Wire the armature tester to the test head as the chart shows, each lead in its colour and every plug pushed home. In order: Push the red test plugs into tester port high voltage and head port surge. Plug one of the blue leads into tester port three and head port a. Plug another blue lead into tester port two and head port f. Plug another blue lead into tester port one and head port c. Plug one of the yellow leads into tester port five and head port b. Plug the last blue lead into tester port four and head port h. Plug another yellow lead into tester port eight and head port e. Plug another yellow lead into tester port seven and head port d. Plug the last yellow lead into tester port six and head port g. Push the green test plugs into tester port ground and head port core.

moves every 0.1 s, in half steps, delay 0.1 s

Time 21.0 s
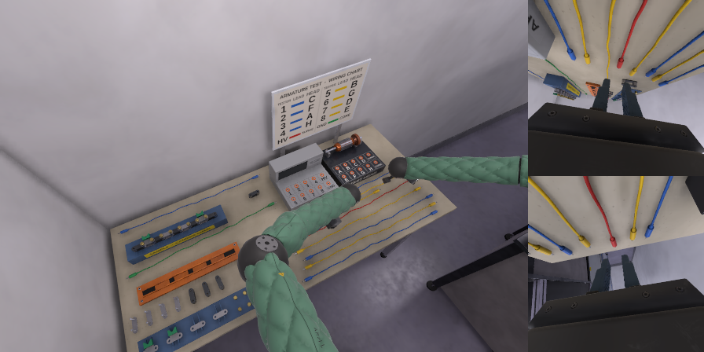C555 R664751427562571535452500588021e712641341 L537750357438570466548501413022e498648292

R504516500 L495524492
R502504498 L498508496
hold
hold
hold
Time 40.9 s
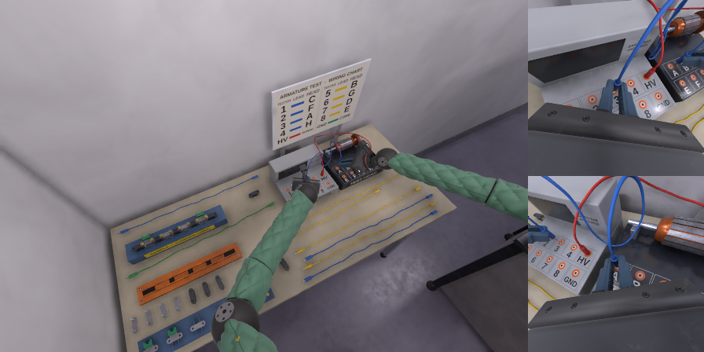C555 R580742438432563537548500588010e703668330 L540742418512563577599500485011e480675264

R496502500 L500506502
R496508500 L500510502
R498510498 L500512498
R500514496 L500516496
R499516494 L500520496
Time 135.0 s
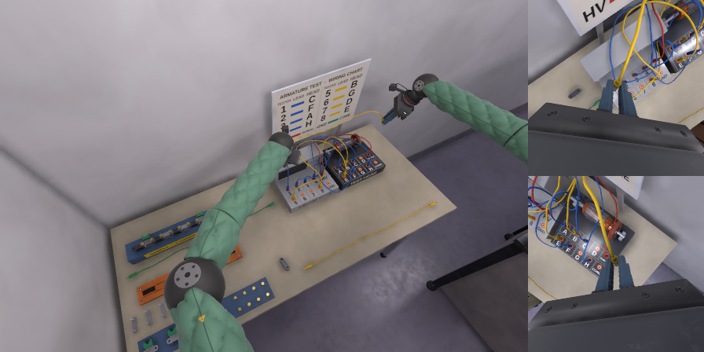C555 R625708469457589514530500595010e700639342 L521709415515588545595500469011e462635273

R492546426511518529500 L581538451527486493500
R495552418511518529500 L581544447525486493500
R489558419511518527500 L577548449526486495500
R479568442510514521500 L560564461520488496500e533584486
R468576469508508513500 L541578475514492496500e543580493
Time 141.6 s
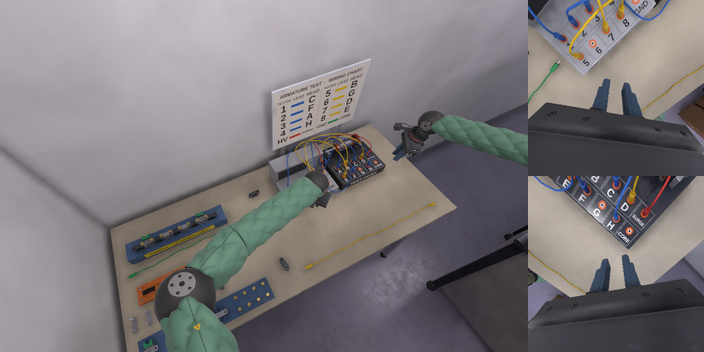C555 R639727432482598503513500599022e720633331 L543727375509598516586500449023e461633272

R544518445498480464500 L503516441470522519500
R542516447500480466500 L501516441472520521500
R542514445500478466500 L503516439472520521500
R542516445500478464500 L501518439472520523500
R542516445502480464500e492504505 L503518441474520523500e558500534
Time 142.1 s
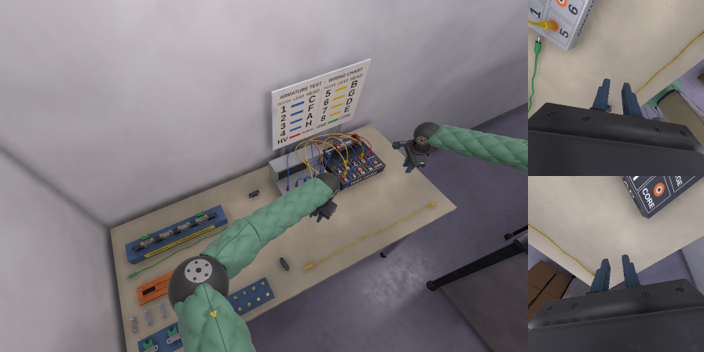C555 R650732418513599501494500600022e723631328 L543732360492599490575500434023e469631278

R542518447504480465500 L503518441475522525500
R542516447506480465500 L503516441477522525500
R542518443506480465500 L503518439477522527500
R540514445508480467500 L503516441479520527500
R542516445510478467500 L503516441479520529500
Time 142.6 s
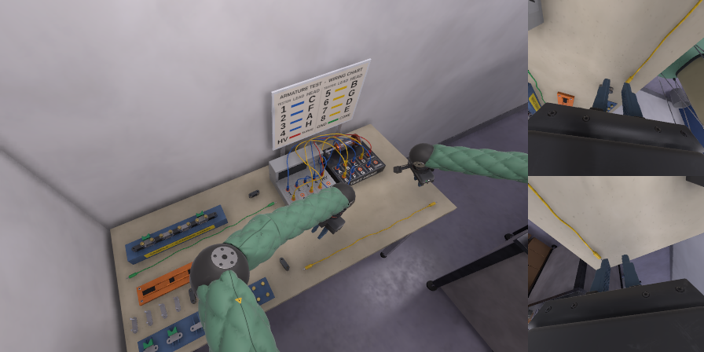C555 R661737405542590510477500597022e726630326 L544737346467591474561500421023e480630283

R542518445510478465500 L503518441479522531500
R542526447510480467500 L501526441481522530500e571518524
R541536451513482468500 L499538442483520528500e567526519
R536550466509486477500 L493550453488514521500e560538513
R526554483507492487500 L490556469493508513500
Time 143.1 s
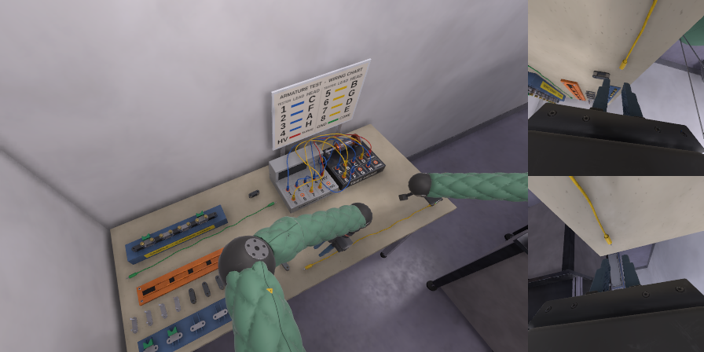C555 R672745392562573528459500591022e727633324 L545745331440574469546500411023e493633288

R519546494 L488546483497504506500
R508528499 L493530489
R502510500 L495512494
R502502496500498500500
R502496496
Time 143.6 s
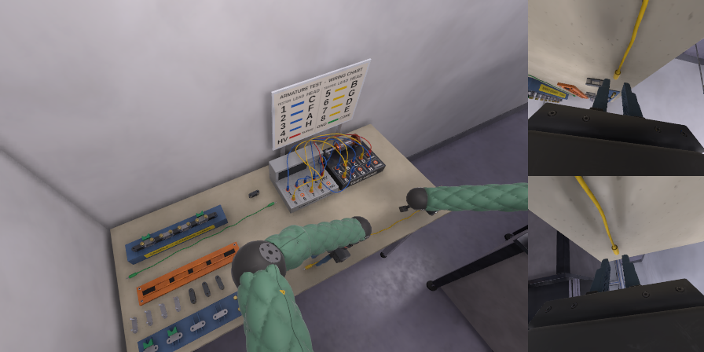C555 R675754392564570530457500590022e726636324 L543754329436571469543499410023e495638287

R500496496500500500500
L500498498
hold
R498498498 L498500498
R496498498 L496500498
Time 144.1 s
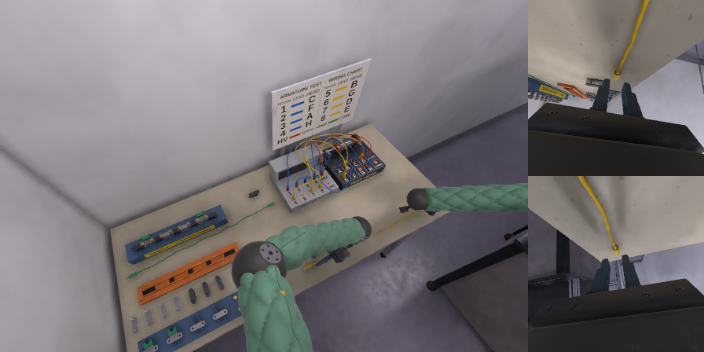C555 R675754392564570531457500590022e726636324 L543755329436571469543500410023e495638287

hold
hold
hold
R510506503 L493504493
R519516506 L485514488
R523522509 L478522482
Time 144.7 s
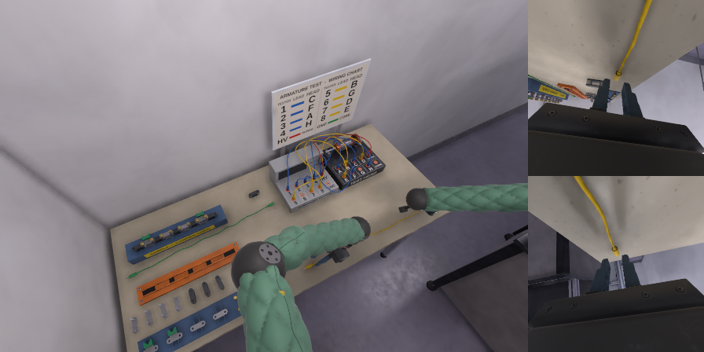C555 R676756392564570530457500590022e725637324 L541756328436571469543500410023e494639286

R523522509 L478524482
R519520506 L482522486
R512514503 L489514491
R508508499 L493508493
R504504500 L495504494e506522495
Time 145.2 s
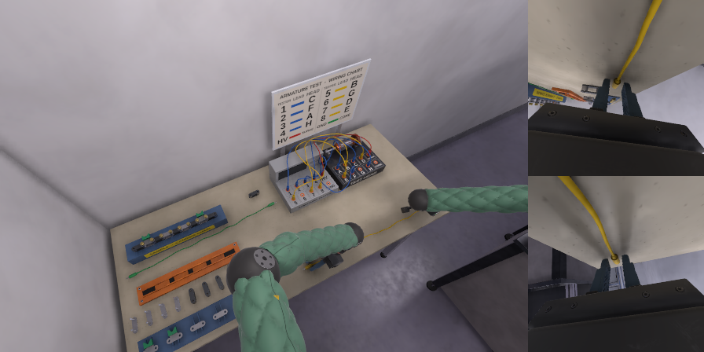C555 R681761395564570530457500590022e725639324 L537761325436571469543500410023e492642285

Re487506510 L498500496e506522495
hold
hold
R500498498500500500477 L500498498500500500478
hold
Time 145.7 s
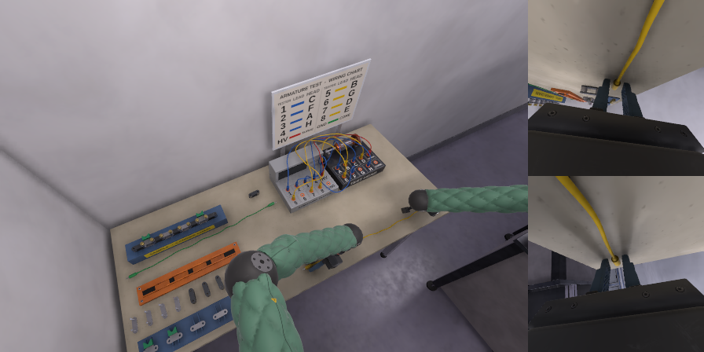C555 R681762395564570531457500590022e725638325 L537762325436571469543500410022e491644284

hold
L500498498502500500500
hold
hold
hold
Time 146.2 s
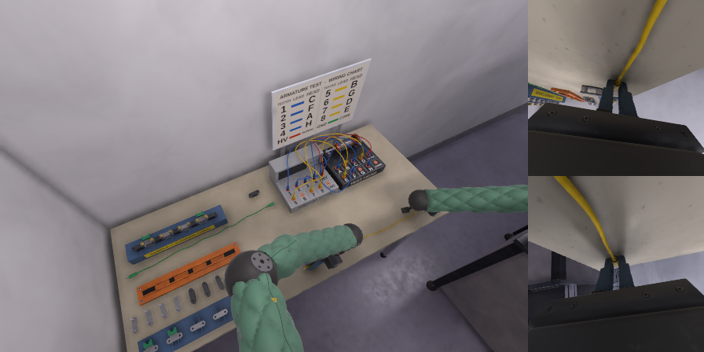C555 R681762395564570531457500590010e724638325 L537762325436571469544500410011e491644284

hold
R492480503497504506500 L499480506504496496500
R485460510495508511500 L496458515507492489500
R478430519494512517500 L491430527510488483500
R470414521492514521500 L485412532512486479500e447450492
R469402528491516525500 L484400536513484474500e440446487
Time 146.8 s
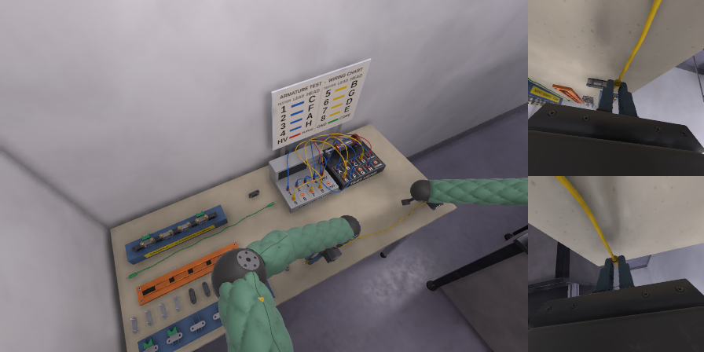C555 R677750399558578523464500593010e728632324 L535750331447579470550501413011e481636282

R471406529491516525500 L484400536515482476500e439454481
R471404531491516525500 L482402538515482476500e443454480
R473408531493516525500 L482404538516482478500
R470408536493516527500 L479406545517482476500
R466410540493516529500 L478410553521480475500
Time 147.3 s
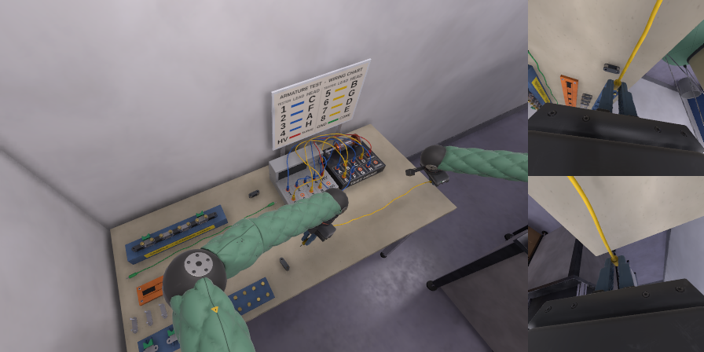C555 R670727408540591509478500597010e732623322 L531725342470592475563500423011e463622276

R457418545493518529500 L473422561521480475500e463480478
R452426554495518531500 L470430572524480477500
R445440563497518530500 L465444582526480477500
R440450571498520532500 L462458591526480477500
R434462574498520532500 L463470597526480479500e500518496
